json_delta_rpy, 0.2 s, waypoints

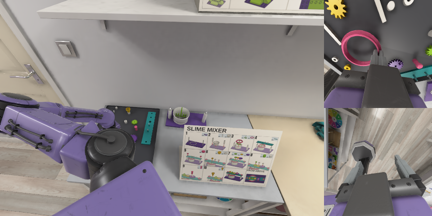R 347 -376 365, 0 0 -100, 0 -100 0, 94. L 92 587 43, 0 0 -100, 95 30 0, 4. Base. Head 58 46. Camera 92 69 772, 37 59 -72, 85 -53 0

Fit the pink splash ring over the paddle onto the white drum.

{"right": {"position": {"x": 0.1, "y": -0.3, "z": -0.2}}, "left": {"position": {"x": 36.4, "y": -9.6, "z": 20.9}, "rotation": {"roll": 0.0, "pitch": 0.0, "yaw": -10.0}, "grip": 0.00}, "head": {"pan": -0.1, "tilt": 0.0}}
